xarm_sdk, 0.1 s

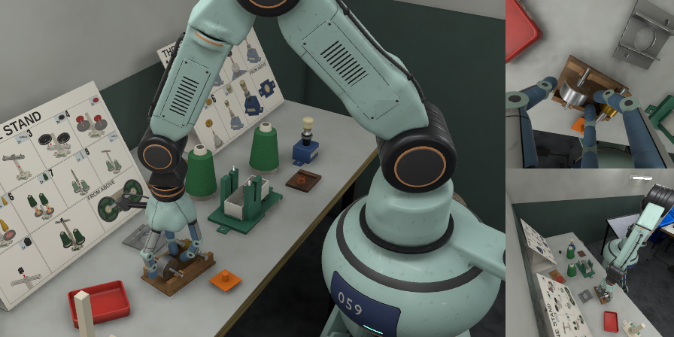R 227 -323 47, -8 -2 -100, -99 -9 8, 45, tips 0 -62 146, 13 8 147, -13 8 147. Base. Camera 806 410 808, -63 -58 -52, -69 72 3
arm.set_servo_cartesian([226.9, -322.5, 47.4, 175.5, -0.5, -84.7])
arm.set_gripper_position(270)
arm.move_thumb(0.0, -61.6, 146.3)
arm.move_index(13.0, 7.5, 146.6)
arm.move_middle(-13.0, 7.9, 146.6)
base.move(0.0, 0.0, 0.0)

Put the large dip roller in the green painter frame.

arm.set_servo_cartesian([228.4, -322.6, 40.4, 175.6, -0.6, -84.7])
arm.set_gripper_position(273)
arm.move_thumb(0.0, -61.5, 146.3)
arm.move_index(13.0, 7.4, 146.6)
arm.move_middle(-12.6, 8.2, 147.3)
